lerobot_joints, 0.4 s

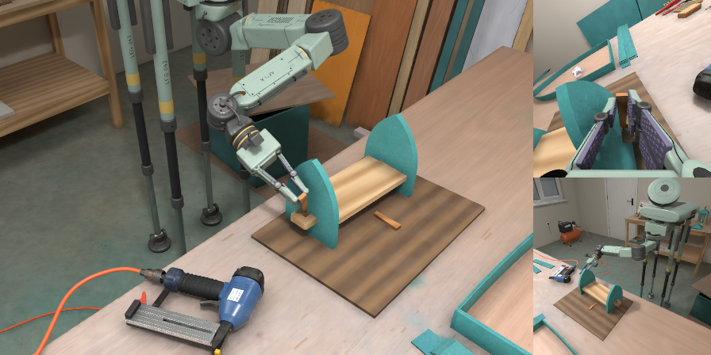R joints -20 104 100 112 143 90 -78, 827 -225 141, 89 14 -44, -6 -90 -42, 17. Torso joints 609. Base. Camera 1542 -860 884, -64 49 -59, 62 79 0
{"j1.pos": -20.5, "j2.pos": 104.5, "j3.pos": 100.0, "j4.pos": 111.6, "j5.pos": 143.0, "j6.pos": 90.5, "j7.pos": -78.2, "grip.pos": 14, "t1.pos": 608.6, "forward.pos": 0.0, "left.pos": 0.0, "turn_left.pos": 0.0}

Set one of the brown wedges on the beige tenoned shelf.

{"j1.pos": -20.4, "j2.pos": 103.8, "j3.pos": 101.3, "j4.pos": 111.8, "j5.pos": 143.7, "j6.pos": 90.5, "j7.pos": -78.2, "grip.pos": 0, "t1.pos": 608.6, "forward.pos": 0.0, "left.pos": 0.0, "turn_left.pos": 0.0}
